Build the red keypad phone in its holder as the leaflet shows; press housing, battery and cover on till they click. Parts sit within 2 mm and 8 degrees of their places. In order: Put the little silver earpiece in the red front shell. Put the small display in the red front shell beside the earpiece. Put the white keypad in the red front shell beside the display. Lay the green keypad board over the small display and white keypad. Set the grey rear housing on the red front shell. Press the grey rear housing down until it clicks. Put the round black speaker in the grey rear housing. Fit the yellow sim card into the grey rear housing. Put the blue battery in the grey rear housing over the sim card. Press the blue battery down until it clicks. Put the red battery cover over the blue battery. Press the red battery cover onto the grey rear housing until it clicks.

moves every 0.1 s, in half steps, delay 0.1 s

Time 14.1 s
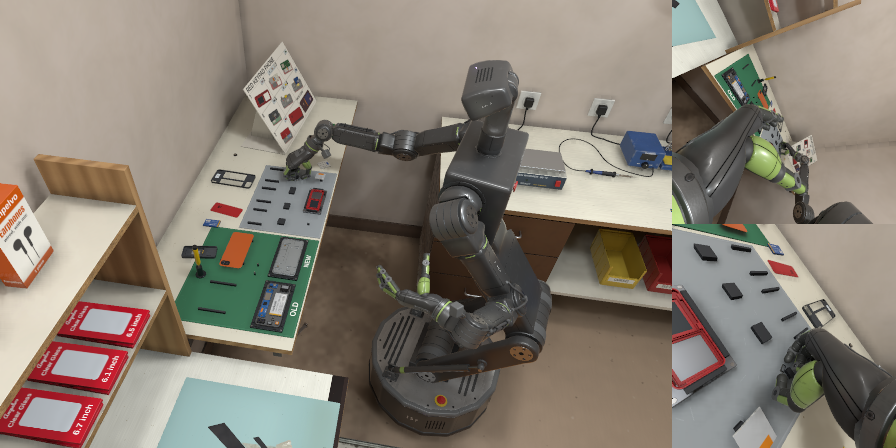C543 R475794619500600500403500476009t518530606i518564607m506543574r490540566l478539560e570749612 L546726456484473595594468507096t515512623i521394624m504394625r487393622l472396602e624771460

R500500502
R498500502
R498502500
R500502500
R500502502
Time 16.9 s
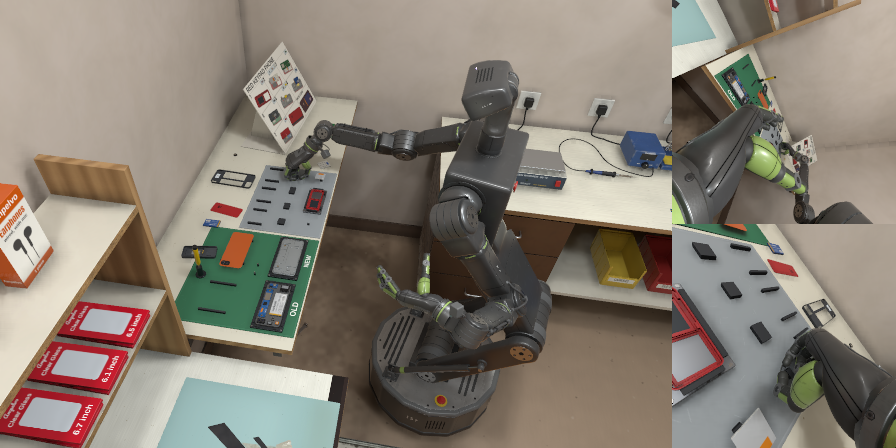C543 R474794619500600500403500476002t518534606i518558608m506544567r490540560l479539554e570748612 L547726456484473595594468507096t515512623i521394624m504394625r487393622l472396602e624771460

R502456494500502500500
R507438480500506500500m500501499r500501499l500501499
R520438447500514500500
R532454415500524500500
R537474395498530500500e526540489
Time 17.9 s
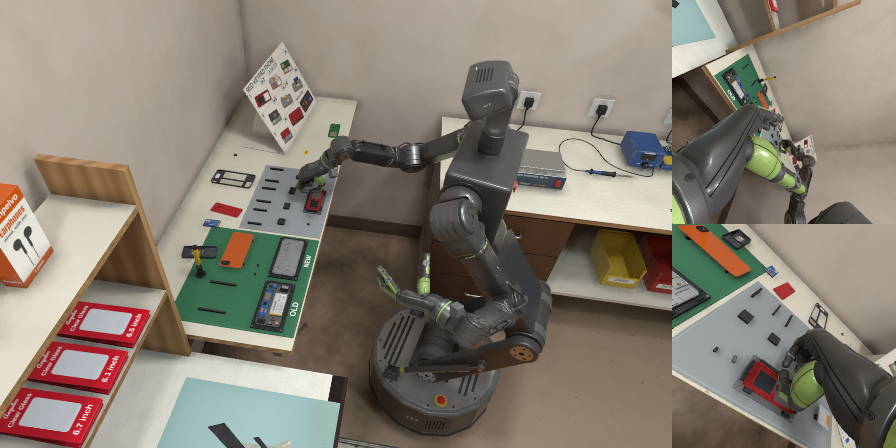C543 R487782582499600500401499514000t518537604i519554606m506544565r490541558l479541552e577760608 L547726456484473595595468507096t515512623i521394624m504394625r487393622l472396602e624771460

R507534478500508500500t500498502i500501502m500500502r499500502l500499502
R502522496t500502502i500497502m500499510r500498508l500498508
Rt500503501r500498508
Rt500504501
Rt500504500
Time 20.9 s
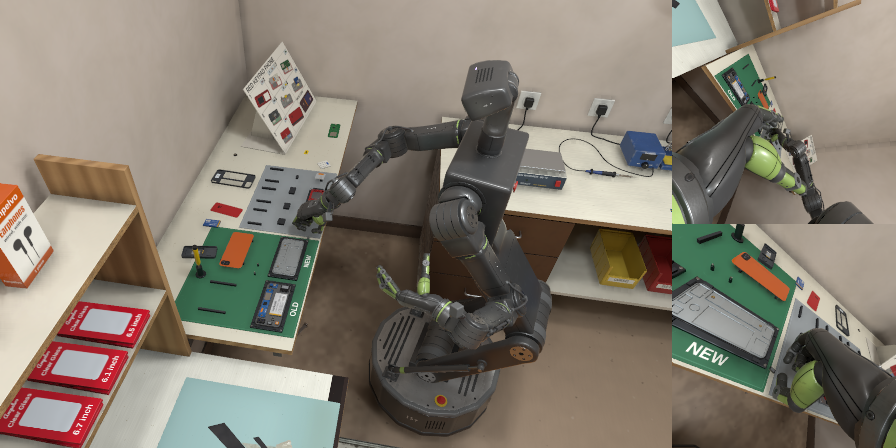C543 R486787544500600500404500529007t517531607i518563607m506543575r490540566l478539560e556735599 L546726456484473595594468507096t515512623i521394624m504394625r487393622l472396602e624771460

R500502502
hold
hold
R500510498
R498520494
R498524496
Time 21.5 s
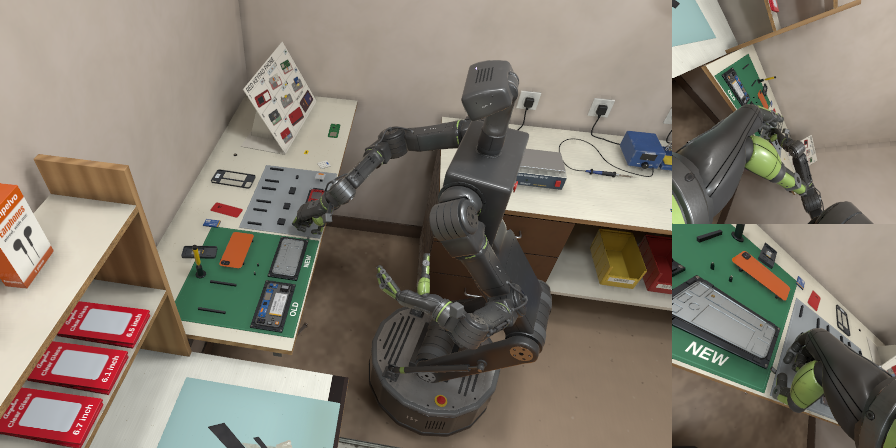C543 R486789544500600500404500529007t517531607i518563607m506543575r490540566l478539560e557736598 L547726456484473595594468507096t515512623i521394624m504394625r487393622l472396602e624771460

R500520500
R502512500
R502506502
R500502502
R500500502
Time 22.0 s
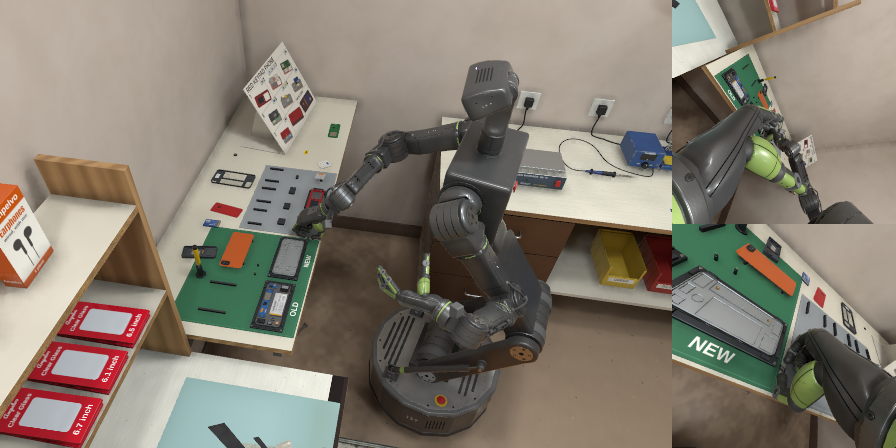C543 R485794543500600500404500529007t517531607i518563607m506543575r490540566l478539560e557739597 L547726456484473595594468507096t515512623i521394624m504394625r487393622l472396602e624771460

hold
hold
hold
R500500502
hold
R500502502
R500502504
R500498502
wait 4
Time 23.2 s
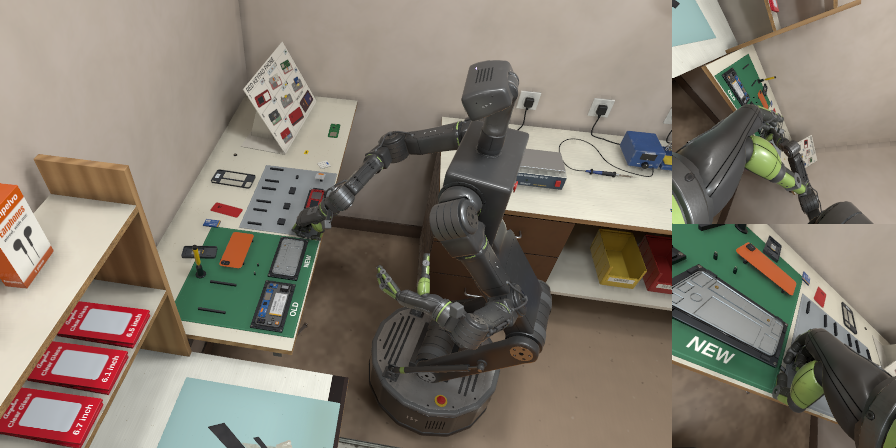C543 R485794543500600500404500529007t518531606i518563607m506543575r490540566l478539560e557739597 L547726456484473595594468507096t515512623i521394624m504394625r487393622l472396602e624771460

hold
hold
R502500502
R502502502
hold
R500498502
hold
hold
hold
hold
hold
hold
R502500502
R502502502
hold
R500498502
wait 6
R502500502500496500500
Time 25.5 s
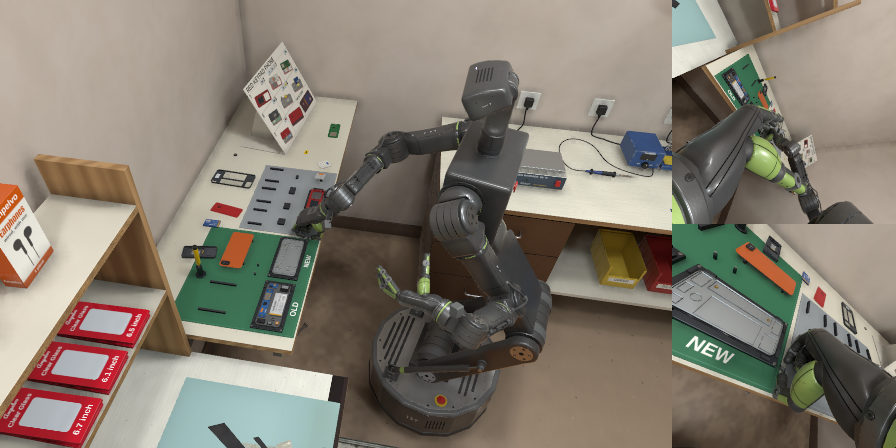C543 R485794544500600500404500529007t518531606i518563607m506543575r490540566l478539560e557739597 L547726456484473595594468507096t515512623i521394624m504394625r487393622l472396602e624771460

R502500502500488500500
R502500504500488500500
hold
R500502502
hold
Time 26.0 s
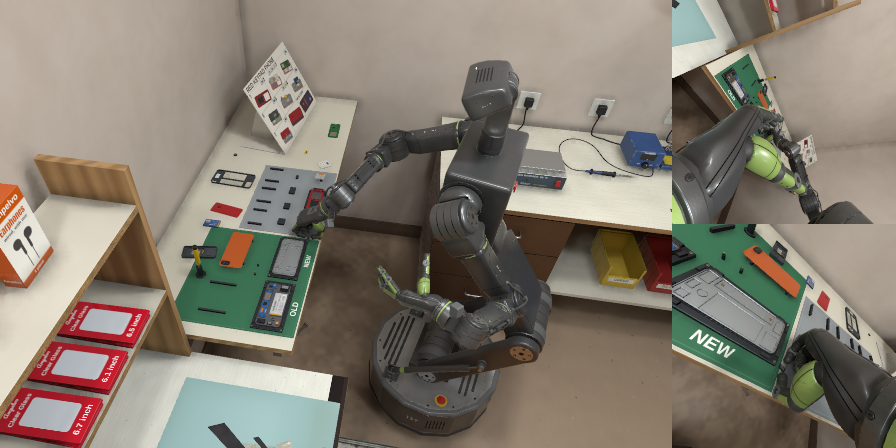C543 R485794544500600500403500523007t518531606i518563607m506543575r490540566l478539560e558739599 L547726456484473595594468507096t515512623i521394624m504394625r487393622l472396602e624771460

R500498502
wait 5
Rt500505500i500496500
hold
Ri500495500
Ri501495500
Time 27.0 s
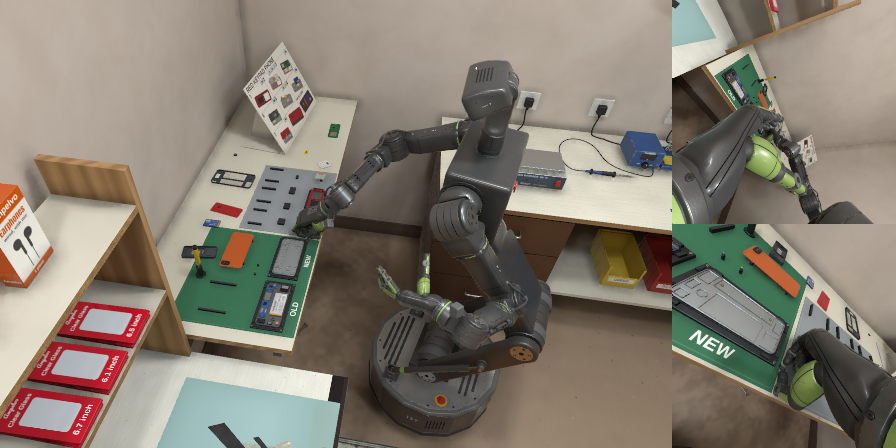C543 R485794544500600500403500523001t518535606i518560608m506543575r490540566l478539560e558739599 L547726456484473595594468507096t515512623i521394624m504394625r487393622l472396602e624771460

Rt500501500i501495500
Rt500501500i501495500
Rt500497500i500495500
Rt500499499i500499499
Rt500503498i500498498m500500497r500501498l501500498
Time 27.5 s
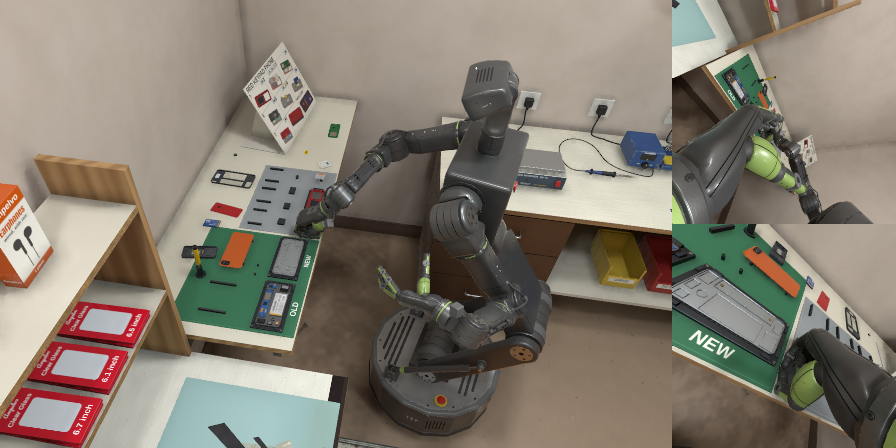C543 R485794544500600500403500523000t518535606i519553608m506543575r490540566l478539560e558739599 L547726456484473595594468507096t515512623i521394624m504394625r487393622l472396602e624771460

Rt500504499r500500497
Rm500500497l501500497
Ri500497499m500500497r500500497
Rm500500497l500500497
Rm500500497r500501498
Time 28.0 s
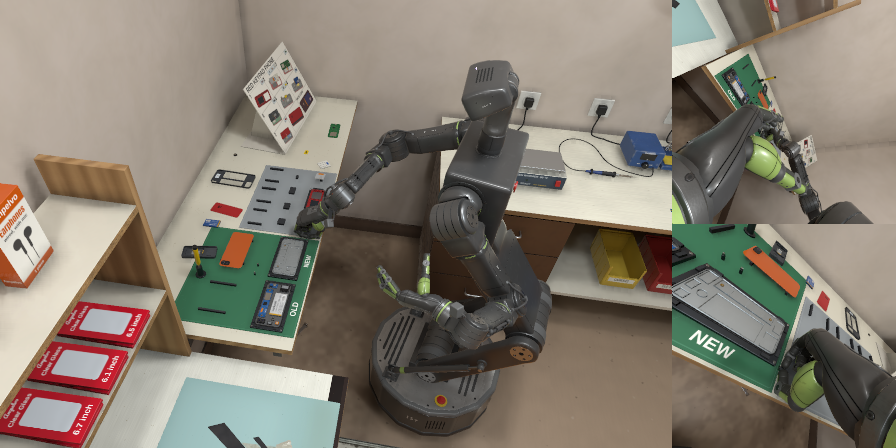C543 R485794544500600500403500523000t518536606i519554608m506544570r490540562l479539557e558739599 L547726456484473595594468507096t515512623i521394624m504394625r487393622l472396602e624771460

Rm500500497r500501498l500501498
Rr500501498
Rl500501499
R502500502m500500499r500501499
Ri501497498r500501499l500501499
hold
Rm500501499
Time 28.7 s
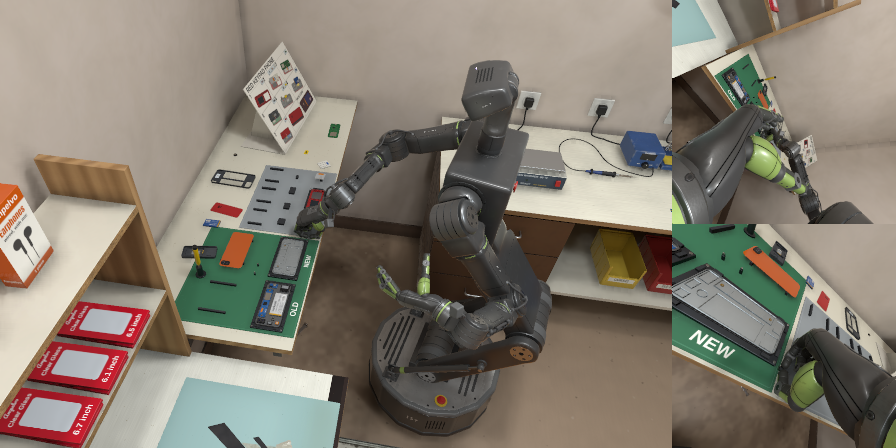C543 R485794544500600500403500523000t518536606i519554608m507544566r490542559l478541554e558739599 L547726456484473595594468507096t515512623i521394624m504394625r487393622l472396602e624771460

hold
Rt500503498r500500499
Rm500500499l501500499
R500498502i500496498
R500494502
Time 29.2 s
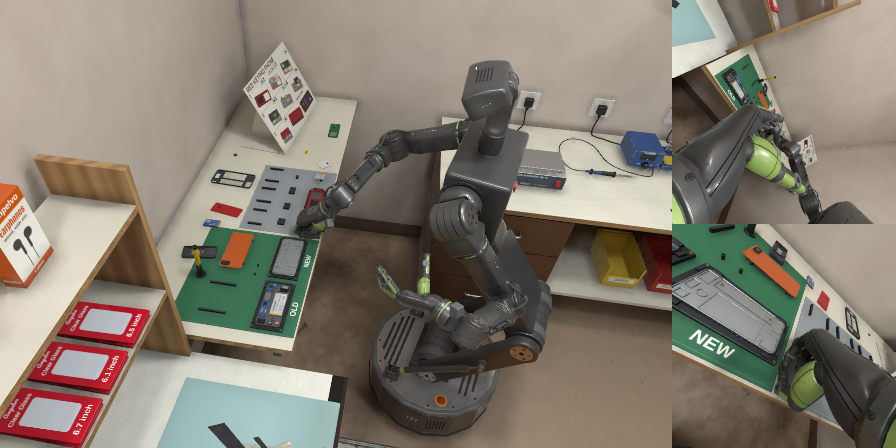C543 R485794544500600500403500523000t518536606i519554608m507545565r490542558l479541553e558739599 L547726456484473595594468507096t515512623i521394624m504394625r487393622l472396602e624771460

R500492502
hold
R502496502
hold
hold
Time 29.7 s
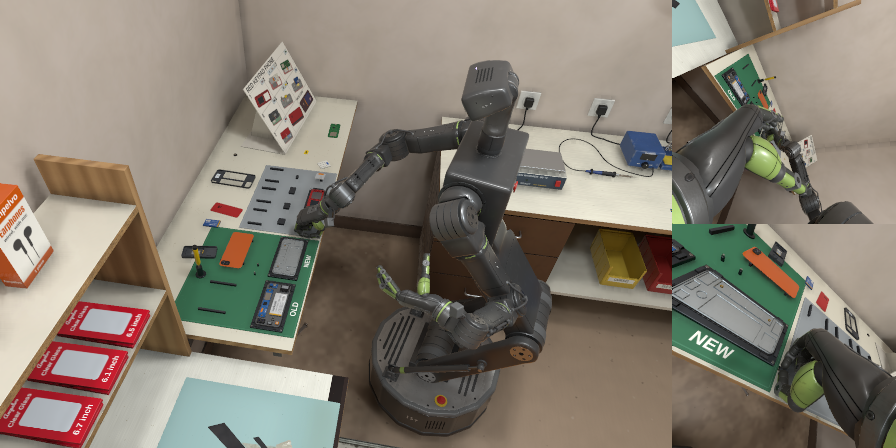C543 R485793544500600500403500523000t518535606i519553608m507544565r490542558l479541552e558739599 L547726456484473595594468507096t515512623i521394624m504394625r487393622l472396602e624771460

hold
R500498504500494500500
R500498508500488500500
R500498510500482500500
R500498510498476500500
R500498512498468500500
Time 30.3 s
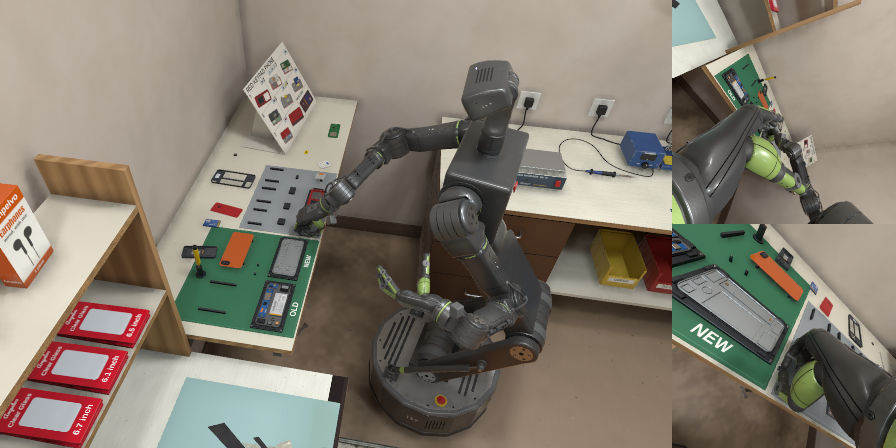C543 R485793545500600500401500512000t518535606i519553608m507544565r490542558l479541552e558738601 L547726456484473595594468507096t515512623i521394624m504394625r487393622l472396602e624771460

R502498512500462500500
R502500512500460500500
R500500512500460500500
R500498510500460500500e505482522
R500498510498458500500
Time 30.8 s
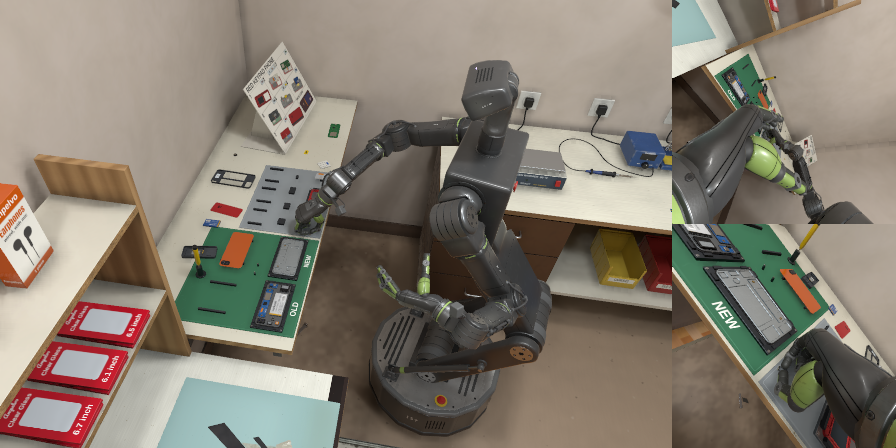C543 R485793548500600501404500472000t518535606i519553608m507544565r490542558l479541552e561735610 L546726456484473595594468507096t515512623i521394624m504394625r487393622l472396602e624771460

R500498510498458500500
R502500512500460500500
R502498510500460500500
R500498510500460500500
R500498508500458500500
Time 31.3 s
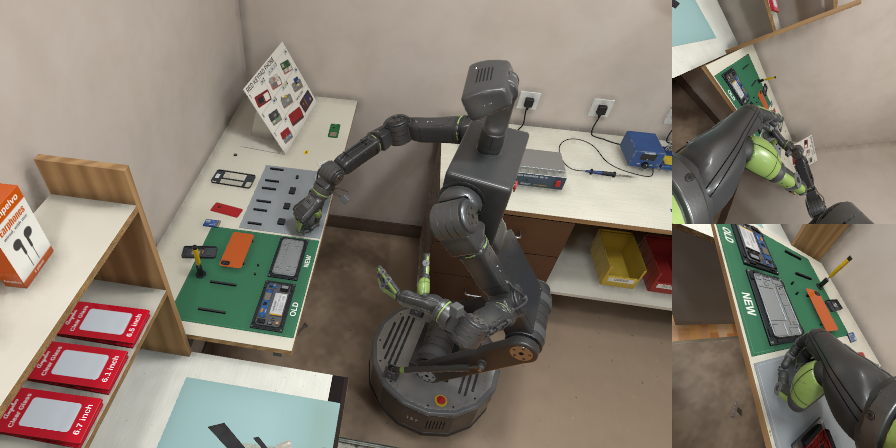C543 R485793551500600500420500441000t518535606i519553608m507544565r490542558l479541552e562733613 L546726456484473595594468507096t515512623i521394624m504394625r487393622l472396602e624771460

R500498508500458500500
R500498508500462500500
R502500506500468500500
R502500506500474500500
R502498504500480500500
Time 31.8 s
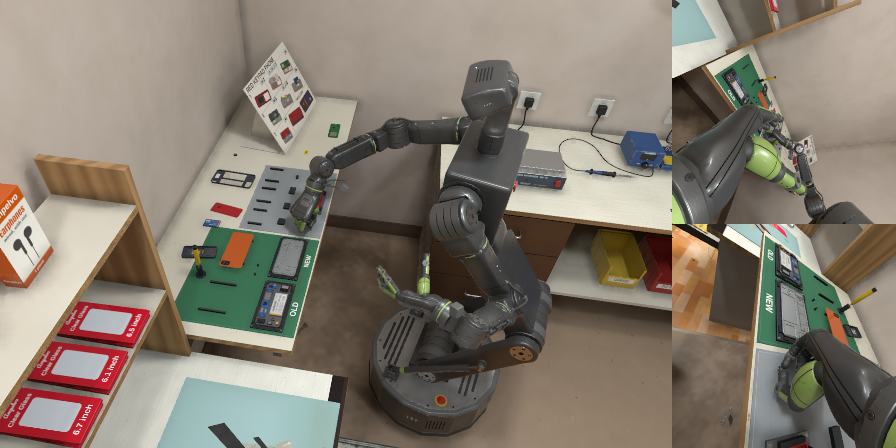C543 R485793552500600500446500416000t518535606i519553608m507544565r490542558l479541552e560734609 L546726456484473595594468507096t515512623i521394624m504394625r487393622l472396602e624771460

R502498502500488500500
R500498504500494502500
hold
R502498502500500500500
hold
hold
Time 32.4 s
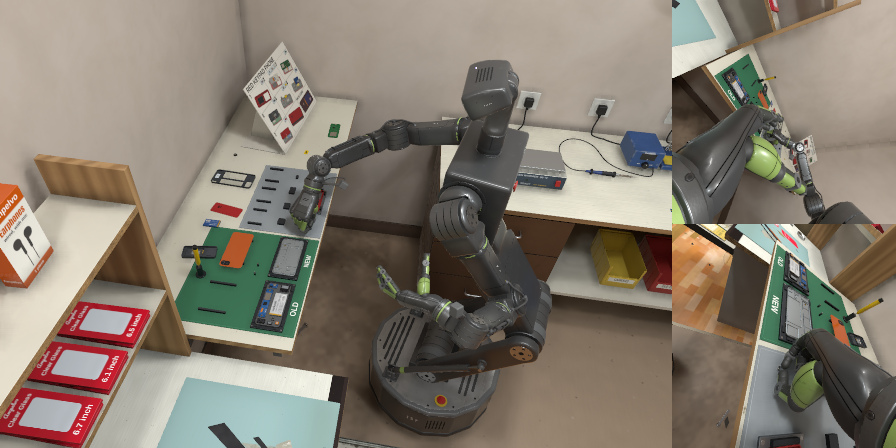C543 R485793553500600500452500412000t518535606i519553608m507544565r490542558l479541552e560735608 L546726456484473595594468507096t515512623i521394624m504394625r487393622l472396602e624771460

hold
R502500502
R502502502
hold
R500502502
hold
R502502502
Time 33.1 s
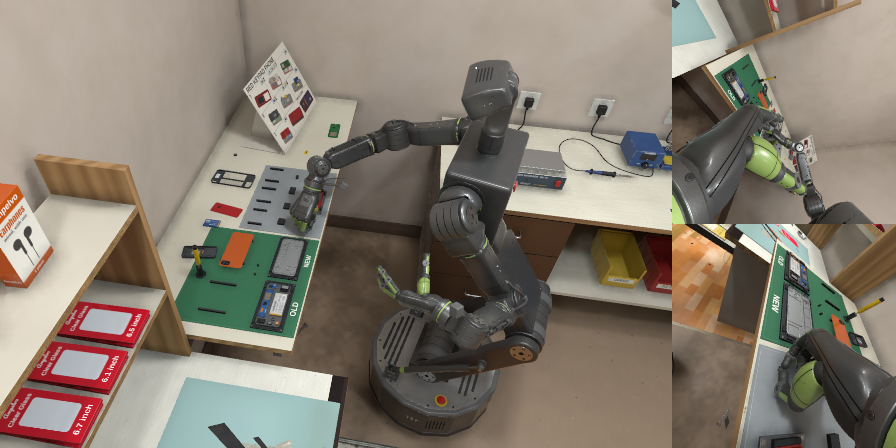C543 R485794553500600500452500412000t518535606i519553608m507544565r490542558l479541552e560735608 L546726456484473595594468507096t515512623i521394624m504394625r487393622l472396602e624771460

hold
R500498502
hold
hold
hold
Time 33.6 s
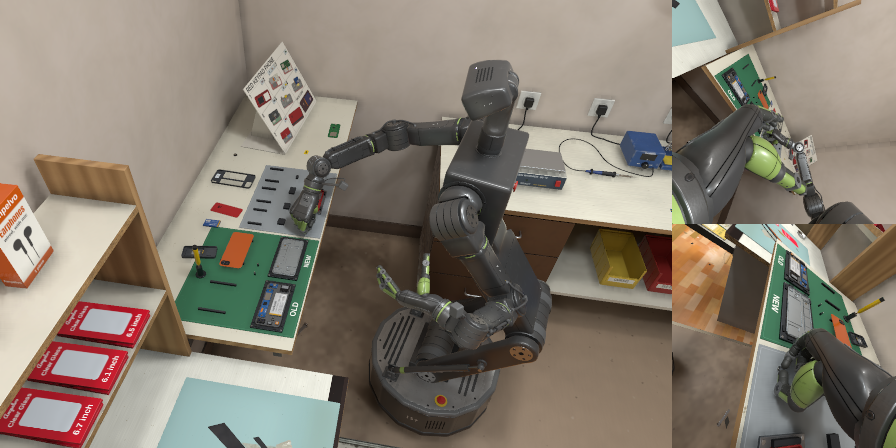C543 R485794553500600500452500412000t518535606i519553608m507544565r490542558l479541552e560735608 L546726456484473595594468507096t515512623i521394624m504394625r487393622l472396602e624771460

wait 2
Rt500503499i500497498
R502498500t500501500i500499500
Rt500499500i500501500
R502500502t500496500i500503500
Rt500494501i499506500
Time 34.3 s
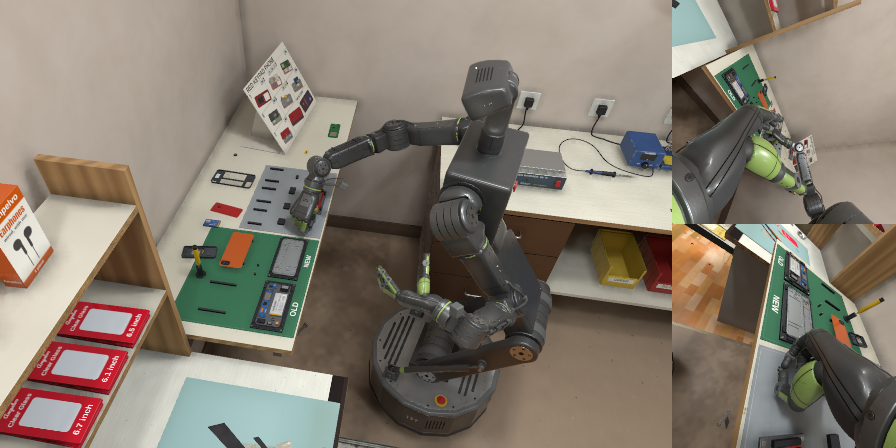C543 R485794552500600500452500412000t517535606i519553608m507544565r490542558l479541552e560735608 L546726456484473595594468507096t515512623i521394624m504394625r487393622l472396602e624771460

Rt500495500i499510500m500499503r500500502l500498502
Rt500498500i499508500m500500506r500500504l501498503
Rm500500506r500499503l500499505
Rm500500506r500500502l500500504
Rr500500502
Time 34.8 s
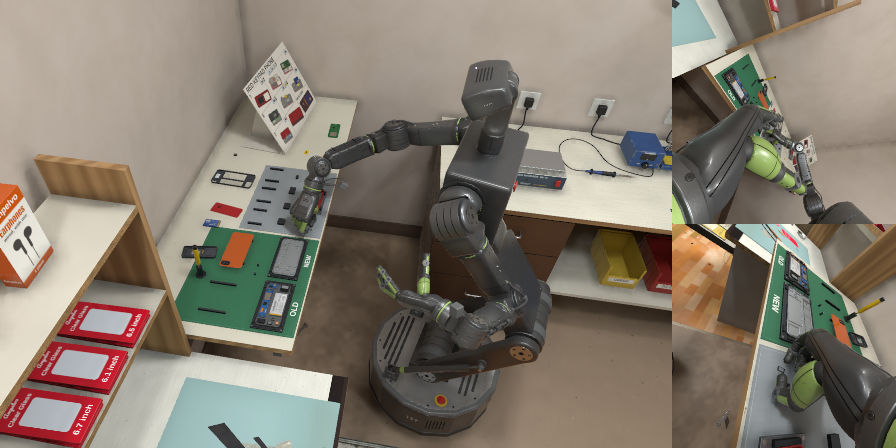C543 R485794553500600500452500412009t517530606i518564608m507544570r490542561l479539556e560735608 L546726456484473595594468507096t515512623i521394624m504394625r487393622l472396602e624771460

Rr500500502l500500502
Rr500500502
Rm500500501r500500502l500500501
hold
R502498502500504500500r500499501
R502496500500512500500r500499501
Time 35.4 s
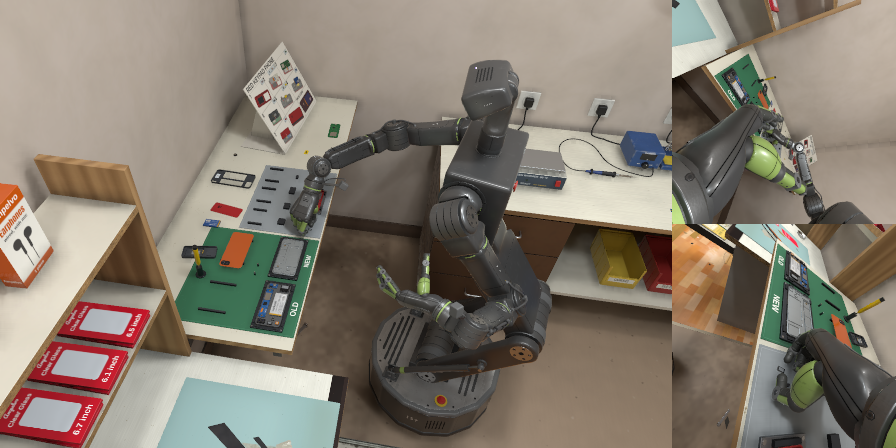C543 R485794553500600500451500413009t517530606i518564608m507544574r490541565l478539559e560735608 L546726456484473595594468507096t515512623i521394624m504394625r487393622l472396602e624771460

R502494502500522500500
R502492502500534500500
R504490502500550500500r500500501
R506488502500560500500
R506488500498566500500e508498514
